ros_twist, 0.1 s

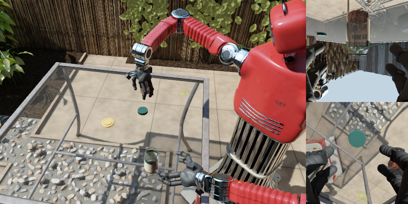R 386 -503 845, 0 -1 -100, -10 -99 1, 72, tips 18 -44 146, 18 44 147, -18 44 147, -18 -44 147. L 554 -82 819, 14 -90 -42, 99 15 0, 104, tips 18 60 147, 18 -60 146, -18 -60 146, -18 60 147. Camera 978 339 1674, -46 -59 -66, -79 61 1

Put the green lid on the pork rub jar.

right_twist: {linear: {x: 0.003, y: -0.004, z: -0.088}, angular: {x: -0.04, y: 0.00, z: 0.28}}
right_gripper: {position: 0.072}
right_thumb: {thumb_x: 0.000, thumb_y: 0.000, thumb_z: 0.000}
right_index: {index_x: 0.000, index_y: 0.000, index_z: 0.000}
right_middle: {middle_x: 0.000, middle_y: 0.000, middle_z: 0.000}
right_ring: {ring_x: 0.000, ring_y: 0.000, ring_z: 0.000}
left_twist: {linear: {x: 0.000, y: 0.000, z: 0.000}, angular: {x: 0.00, y: 0.00, z: 0.00}}
left_gripper: {position: 0.104}
left_thumb: {thumb_x: 0.000, thumb_y: 0.000, thumb_z: 0.000}
left_index: {index_x: 0.000, index_y: 0.000, index_z: 0.000}
left_middle: {middle_x: 0.000, middle_y: 0.000, middle_z: 0.000}
left_ring: {ring_x: 0.000, ring_y: 0.000, ring_z: 0.000}
